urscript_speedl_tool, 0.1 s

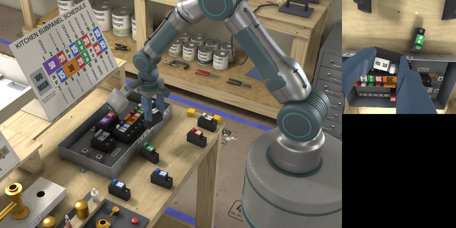R -81 1057 1328, 0 100 0, -69 0 -73, 45. Base. Camera 2065, 0 62 79, 100 0 0

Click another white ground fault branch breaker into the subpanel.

speedl(in_tool([-0.167, -0.064, -0.003, -0.02, 0.03, -1.97]), a=5)
rq_move(138)
set_base([0.000, 0.000, 0.00])
